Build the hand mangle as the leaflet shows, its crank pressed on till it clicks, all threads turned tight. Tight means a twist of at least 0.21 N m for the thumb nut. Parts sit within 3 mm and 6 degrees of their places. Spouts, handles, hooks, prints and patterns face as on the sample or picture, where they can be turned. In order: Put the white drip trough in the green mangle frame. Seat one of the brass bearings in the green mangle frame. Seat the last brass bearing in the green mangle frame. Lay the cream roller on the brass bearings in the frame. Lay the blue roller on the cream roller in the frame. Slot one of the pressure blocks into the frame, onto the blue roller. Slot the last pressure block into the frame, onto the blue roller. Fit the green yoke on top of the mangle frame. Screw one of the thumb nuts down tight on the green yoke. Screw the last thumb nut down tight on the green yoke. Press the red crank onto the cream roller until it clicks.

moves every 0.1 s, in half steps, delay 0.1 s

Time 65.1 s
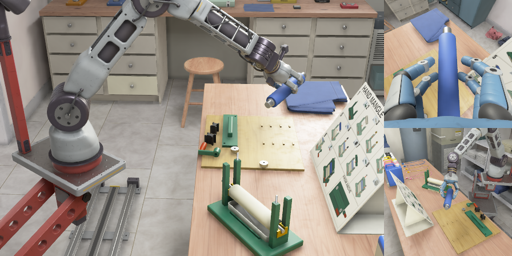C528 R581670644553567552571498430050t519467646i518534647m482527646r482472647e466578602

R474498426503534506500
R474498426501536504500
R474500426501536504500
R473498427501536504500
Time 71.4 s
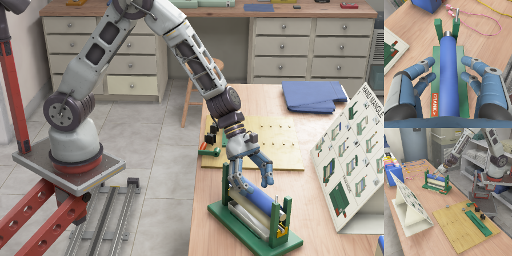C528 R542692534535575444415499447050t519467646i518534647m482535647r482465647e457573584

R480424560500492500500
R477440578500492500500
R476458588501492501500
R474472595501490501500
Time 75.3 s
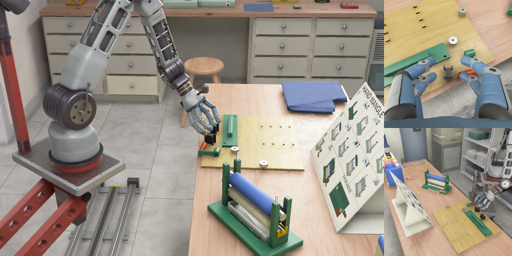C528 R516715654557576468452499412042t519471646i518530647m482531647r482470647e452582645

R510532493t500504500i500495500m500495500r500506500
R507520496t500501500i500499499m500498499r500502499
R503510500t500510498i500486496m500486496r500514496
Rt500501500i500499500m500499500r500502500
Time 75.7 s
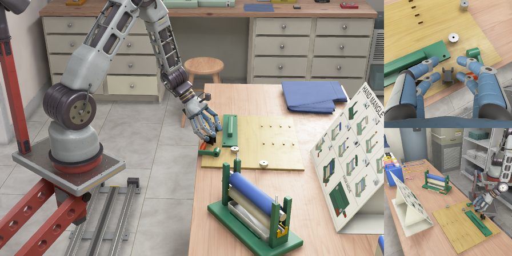C528 R517721653557576468452499412028t519478646i518522645m482522646r482478646e455586647

R500500500t500504499i500495499m500495499r500506499
Rt500497501i500504502m500504502r500496502
Rm500502501r500497501
hold
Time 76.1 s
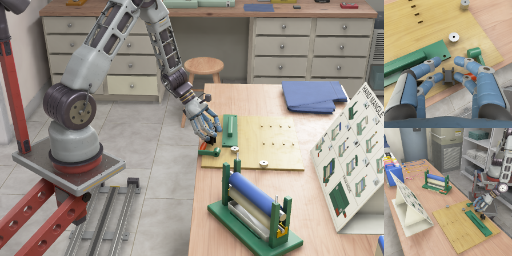C528 R517721653557576468452499412027t519478646i518521646m482521646r482479647e455586647

hold
Rm500486497r500515496
Rm500482493r500518493
Rm500482493r500518493
Rm500482491r500517491
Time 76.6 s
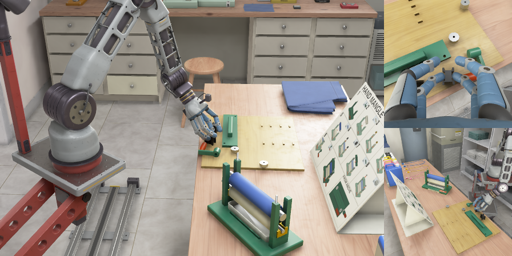C528 R517721653557576468452499412028t519478646i518522646m482513644r482488644e455586647

Rr500517491
hold
hold
hold
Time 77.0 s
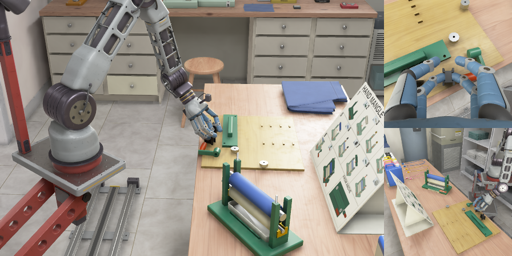C528 R517721653557576468452499412028t519478646i518522646m482513644r482488643e455586647

Rr500516492
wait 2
R500486500
R500470494501498501500
R504452472504494504500
R509442445505488509500
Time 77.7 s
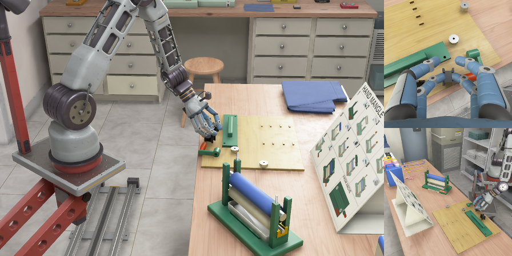C528 R518715650556577471454500411028t519478646i518522646m482513644r482488643e452581641

R513440423508484512500
R514446410508480514500
R515450401509474513500
R513452400510472510500
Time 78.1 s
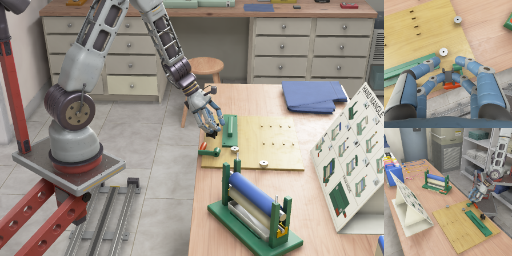C528 R520705635552583482466501406028t519478646i518522646m482513644r482488643e446569619

R513454400508472506500
R515456401507470504500
R515456399507468502500
R516456400506466497500
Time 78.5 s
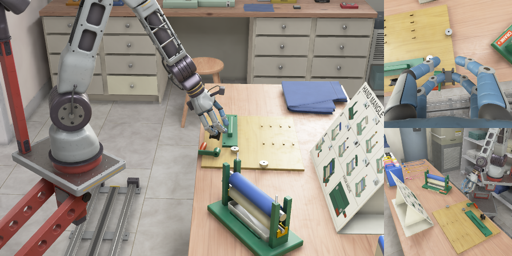C528 R523695613550586499487506401028t519478646i518522646m482513644r482488643e436563601

R513458400503464494500
R512458401502464493500
R515458401499466490500
R516458403498466489500
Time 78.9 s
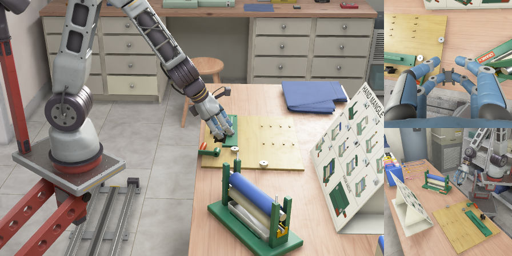C528 R525685592552584515515509402028t519478646i518522646m482513644r482488643e431561591

R515460404498466486500
R513460403495466486500
R513464406495470486500
R513470414493474487500
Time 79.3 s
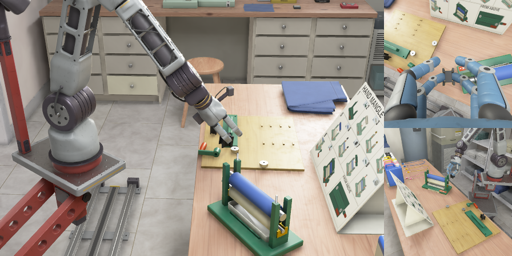C528 R528676571555579527540503408028t519478646i518522646m482513644r482488643e431562582

R511486438495482491500
R507500463499488496500
R503504483
hold
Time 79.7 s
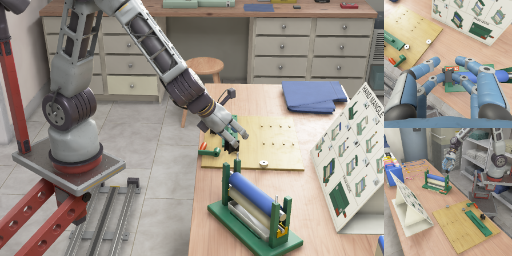C528 R530674559555577533552499414028t519478646i518522646m482513644r482488643e434564577

R500500500
hold
hold
hold
R501510501
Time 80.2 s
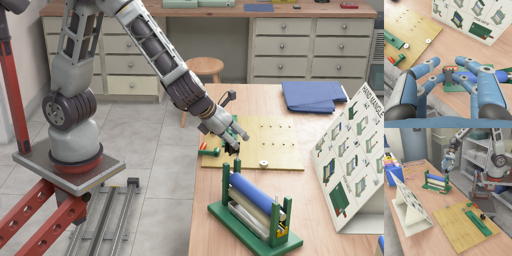C528 R530674559555577532551499414028t519478646i518522646m482513644r482488643e434564577

R501524501501500501500
R501536501
R501544501501502501500
R500548503
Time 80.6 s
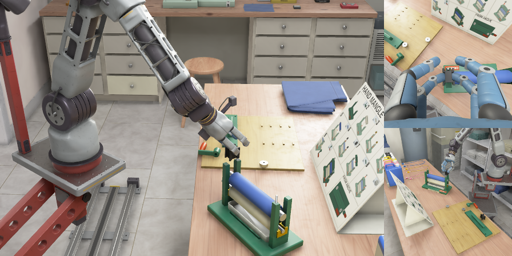C528 R530681559555577533551500414028t519478646i518522646m482513644r482488643e439566574

R500546500
R500536500
R500528500
R500520500
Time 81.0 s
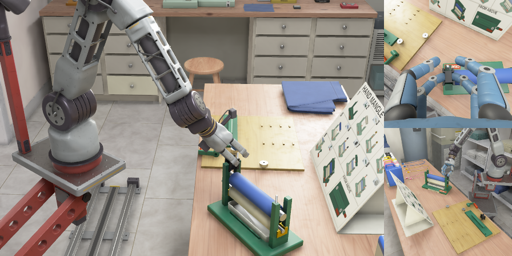C528 R530690559554577533551501414028t519478646i518522646m482513644r482488643e444568571

R500516500
R500508500
R500504500
hold
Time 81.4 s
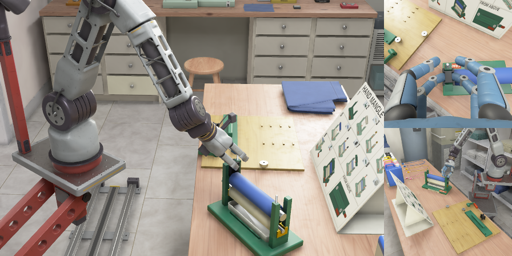C528 R530692559555577533551501414028t519478646i518522646m482513644r482488643e445569570

hold
hold
Rm500509499r500491498
Rm500508498r500492498
Rm500508498r500492498
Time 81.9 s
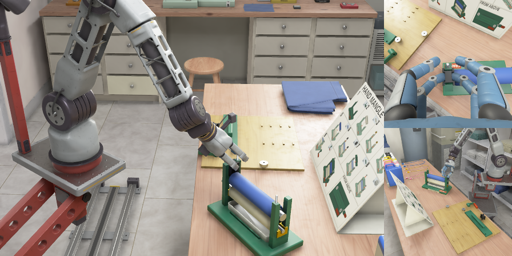C528 R530692559554577533551501414028t519478646i518522646m482517642r482484641e445569570

Rm500511500r500488501
Rm500505503r500493503
Rm500501503r500498503
Rm500498503r500502503
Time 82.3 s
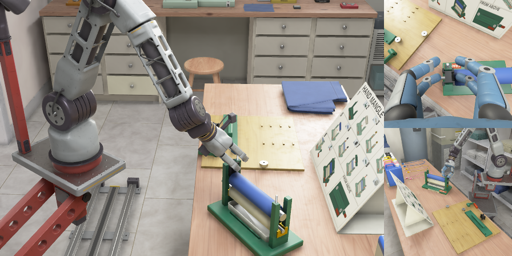C528 R530692559554577533551501414028t519478646i518522646m482525644r482475644e445569570

Rm500498502r500502503
hold
hold
hold
R494488497
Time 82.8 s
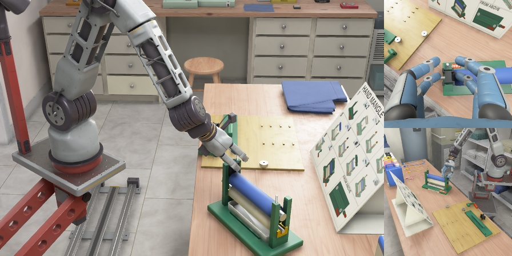C528 R530692559554577533551501414028t519478646i518522646m482523646r482477647e445569570

R487474498
R478466520500496500500
R476466550500492500500
R479476580500488500500
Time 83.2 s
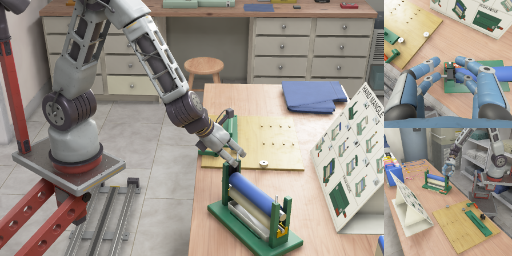C528 R527686562554577534552500415028t519478646i518522646m482523646r482477647e439565575

R485490599500486500500
R489502609500486500500
R491506610500486500500
R492506609500484500500
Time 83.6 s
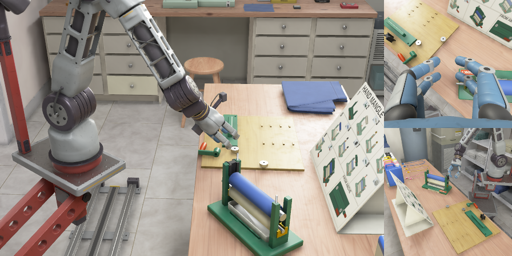C528 R524685587550577539562500421028t519478646i518522646m482523646r482477647e436563584

R493506607500482500500
R493506607501482501500
R493506607501482499500
R493506607501482499500
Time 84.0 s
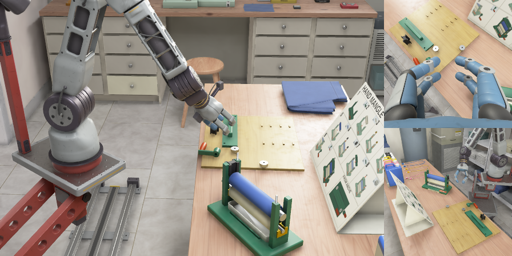C528 R523686608545578544570500429028t519478646i518522646m482523646r482477647e437563591

R492508609500480500500
R493508607500480500500
R493506607503482500500
R493506607503482500500
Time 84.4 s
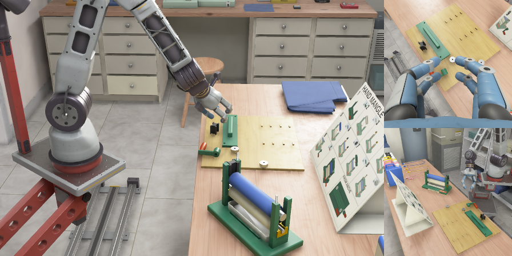C528 R521688635538577551581500441028t519478646i518522646m482523646r482477647e440564599

R493510607500482500500
R494518604500484500500
R492526603501484499500
R495544595501484499500
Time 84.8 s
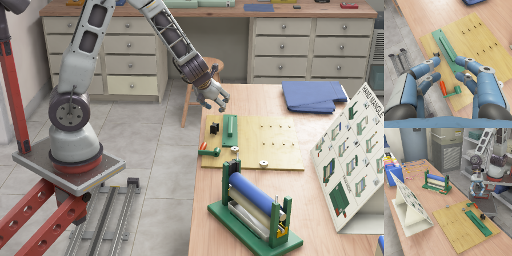C528 R520692658531578555587500451028t519478646i518522646m482523646r482477647e446567608

R497560585501484499500
R499574564501486499500
R500578541500488500500
R502564520500492500500
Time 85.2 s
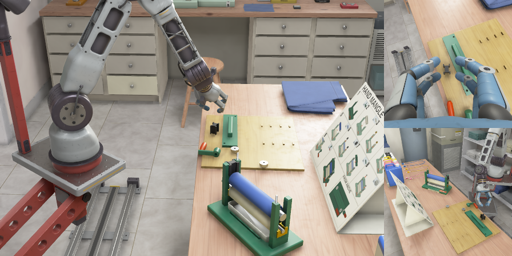C528 R519707673525578558592499461028t519478646i518522646m482523646r482477647e459576619

R501540507
R500518500501498499500
R500508500
hold
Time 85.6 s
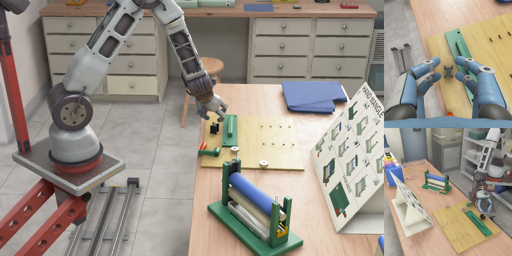C528 R520713674524577559593499463028t519478646i518522646m482523646r482477647e464580621

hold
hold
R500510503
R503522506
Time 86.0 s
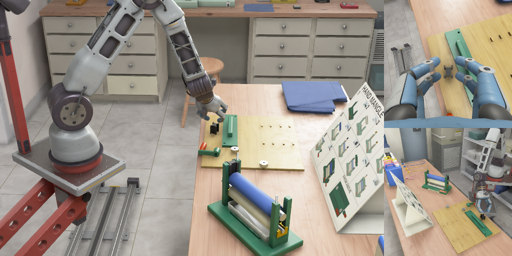C528 R520714674524577559593499463028t519478646i518522646m482523646r482477647e464580621

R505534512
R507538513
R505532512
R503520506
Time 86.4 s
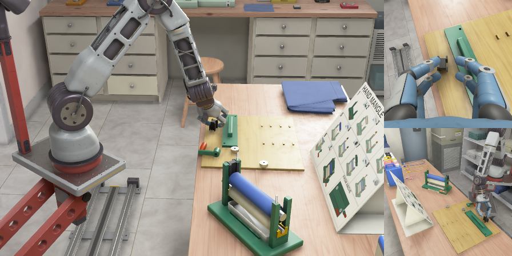C528 R521721676524577559593499463028t519478646i518522646m482523646r482477647e470585624

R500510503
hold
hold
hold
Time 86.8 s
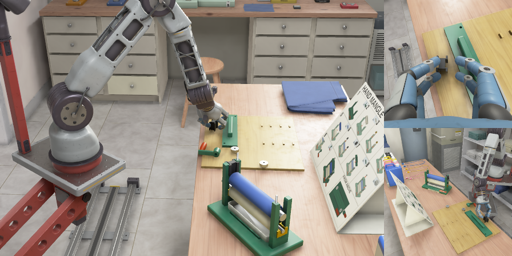C528 R521722677524577559593499463028t519478646i518522646m482523646r482477647e471586625

hold
R499492496
R496482493
R495466494
R493454501
R492454518
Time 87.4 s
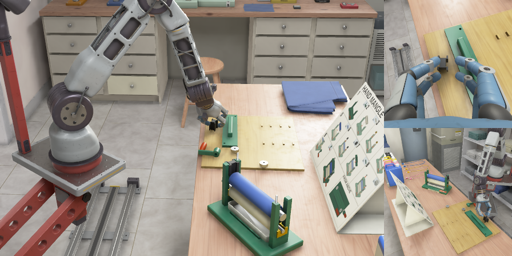C528 R520717676524577559593499463028t519478646i518522646m482523646r482477647e466581623

R493468531500502503500
R496490528
R500506514500500500500
R501510504
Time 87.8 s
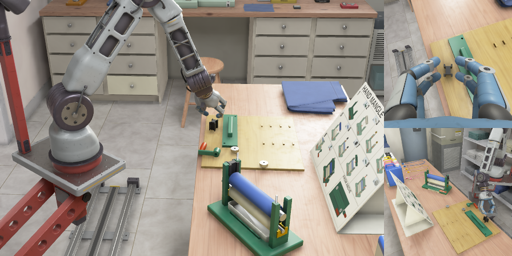C528 R519712681524578558593500462028t519478646i518522646m482523646r482477647e463580625

hold
R500502500
hold
hold
hold
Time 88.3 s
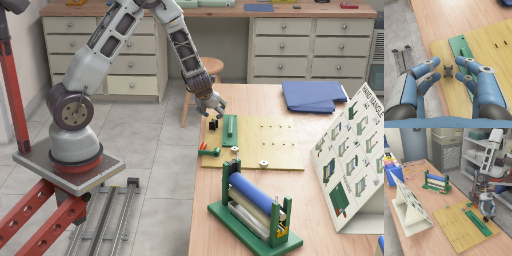C528 R519712681524577559593500462028t519478646i518522646m482523646r482477647e463580625

R501510504
R503522509
R504534513500502500500
R507538513
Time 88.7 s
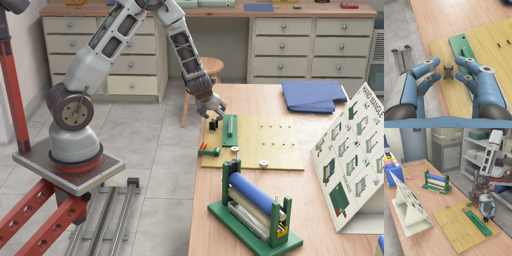C528 R519717683524577559592500462028t519478646i518522646m482523646r482477647e466583627

R504532510
R503520506
R503510503
R501504501
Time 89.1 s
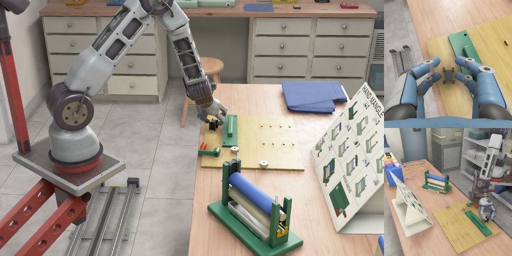C528 R520722684524577558592500462028t519478646i518522646m482523646r482477647e469587630

hold
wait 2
Rm500487499r500512499
Rm500482493r500518493
Rm500482493r500518493
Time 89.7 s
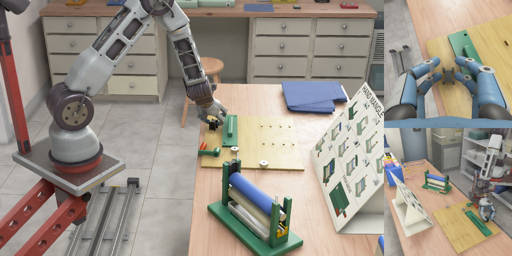C528 R520722684524577558592500462028t519478646i518522646m482514645r482486645e469587630

Rm500482492r500518492
Rm500483491r500517491
hold
hold
Rr500517492
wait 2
R500486500
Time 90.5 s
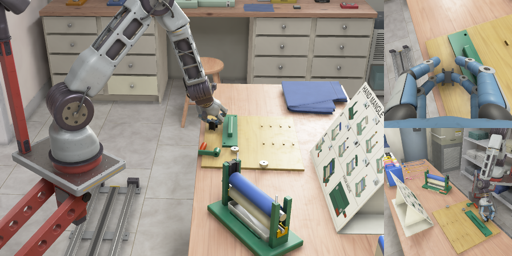C528 R520722684524577558592500462028t519478646i518522646m482512643r482487643e469587630

R500472494
R505458470
R513452444500504500500
R518454423500506500500
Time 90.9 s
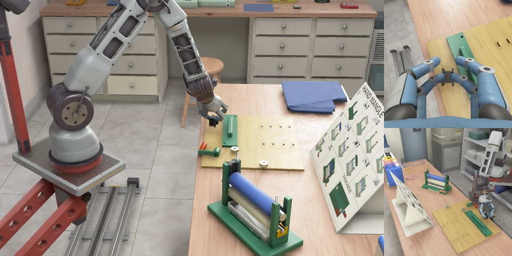C528 R522712676526577558592500460028t519478646i518522646m482512643r482487643e465581623

R522464409500508500500
R523470402500510500500
R523472402500510500500
R523476402500510500500
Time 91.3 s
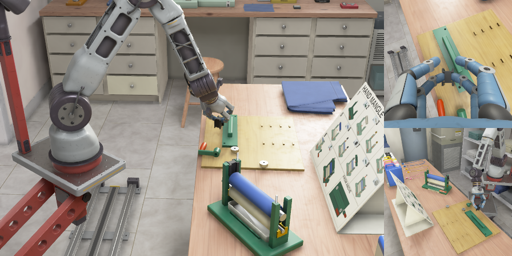C528 R526706657529577557589500454028t519478646i518522646m482512643r482487643e462576610

R525476400500510500500
R523476402500510500500
R523476402497510500500
R523476402497512500500
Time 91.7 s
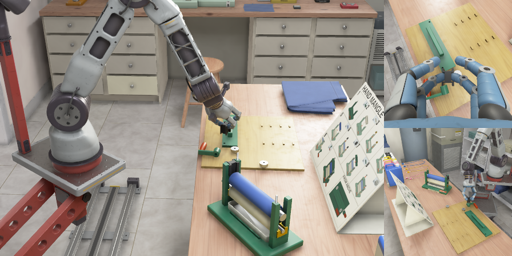C528 R531701635534577554585500448028t519478646i518522646m482512643r482487643e459573599

R525476400500512500500
R525476400500512500500
R523474402500512500500
R523474402500512500500
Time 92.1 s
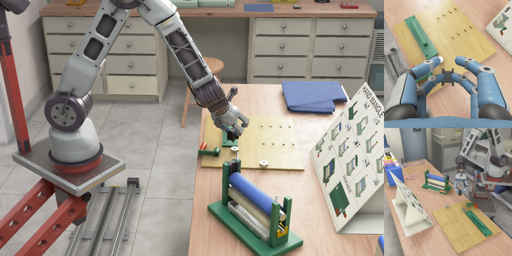C528 R536696613539577551580500440028t519478646i518522646m482512643r482487643e456571589

R525476400499512501500
R523478402499512501500
R523476402500512500500
R523476402500512500500
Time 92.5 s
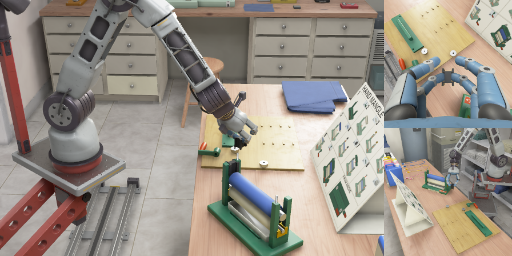C528 R541690591543577548574500433028t519478646i518522646m482512643r482487643e454571580

R523476402499512499500
R525476400499512499500
R525476400500512500500
R525476400500512500500
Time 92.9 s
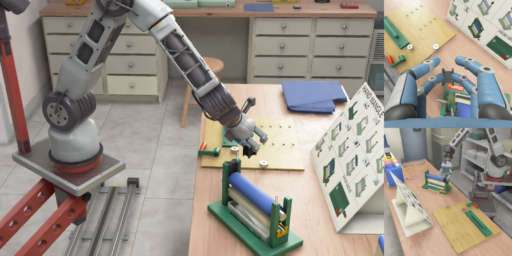C528 R546685569547577544568500427028t519478646i518522646m482512643r482487643e453573572

R523476402500512500500
R523474402500512500500
R525474403499510501500
R525476403499510501500
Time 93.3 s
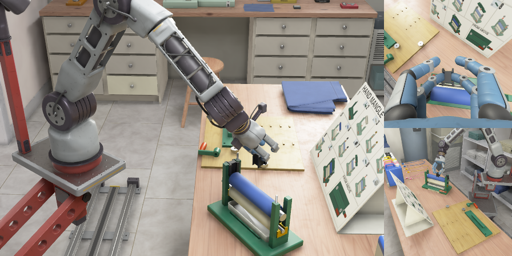C528 R551679548550577540562500422028t519478646i518522646m482512643r482487643e454576564

R525476400499510499500
R523478399499510499500
R523478402500510500500
R523482407500510500500
